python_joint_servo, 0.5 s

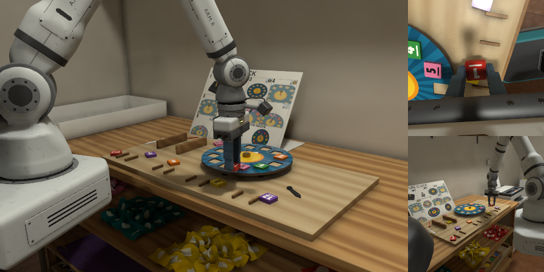R joints 47 31 122 0 27 48, 363 -320 892, 1 -1 -100, -100 8 -1, 31. Torso joints 533. Base. Camera -443 -612 1201, 88 40 -27, 41 -91 -3
arm.servo_j([0.812, 0.538, 2.131, 0.003, 0.464, 0.839])
arm.gripper.move(0.031)
torso.move(0.533)
base.move(0.000, 0.000, 0.000)

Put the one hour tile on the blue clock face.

arm.servo_j([0.674, 0.709, 1.750, -0.001, 0.676, 1.906])
arm.gripper.move(0.021)
